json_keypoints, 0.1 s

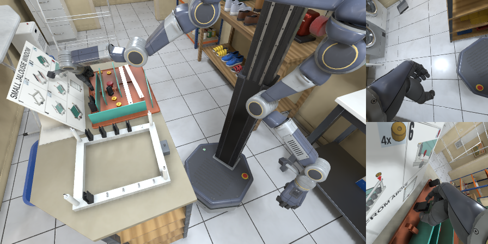R 350 -733 912, -21 8 -97, -40 -92 1, 23, tips 15 21 124, 15 73 126, 6 43 74, -10 40 66, -21 39 60. L 151 348 706, -42 0 -91, -91 0 42, 38, tips 15 -20 124, 21 -73 125, 4 -74 125, -12 -74 122, -28 -76 110. Base. Camera 669 163 1547, -51 -39 -77, -62 78 1
{"right": {"points": [375.0, -743.2, 1028.7, 358.8, -713.7, 911.5, 341.7, -752.8, 911.8], "thumb": [15.0, 20.6, 124.1], "index": [15.1, 73.3, 125.8], "middle": [6.3, 43.2, 74.3], "ring": [-9.9, 40.2, 66.1], "little": [-21.0, 38.8, 59.7]}, "left": {"points": [201.3, 348.2, 814.9, 124.2, 348.1, 718.4, 176.8, 348.1, 693.9], "thumb": [15.2, -20.4, 124.2], "index": [21.0, -73.2, 125.1], "middle": [4.1, -73.7, 125.1], "ring": [-12.4, -74.0, 121.7], "little": [-27.7, -76.0, 109.5]}, "base": [0.0, 0.0, 0.000]}

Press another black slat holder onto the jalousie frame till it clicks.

{"right": {"points": [374.6, -741.7, 1029.4, 358.4, -712.1, 912.3, 341.3, -751.2, 912.5], "thumb": [14.8, 20.0, 124.8], "index": [15.0, 72.9, 125.8], "middle": [6.3, 43.3, 74.6], "ring": [-10.0, 40.2, 65.8], "little": [-20.7, 38.7, 59.7]}, "left": {"points": [201.3, 348.3, 814.8, 124.0, 348.2, 718.5, 177.0, 348.2, 693.7], "thumb": [15.3, -20.1, 124.2], "index": [21.0, -73.7, 125.9], "middle": [4.1, -73.6, 125.1], "ring": [-12.4, -73.8, 121.7], "little": [-27.6, -76.5, 109.6]}}
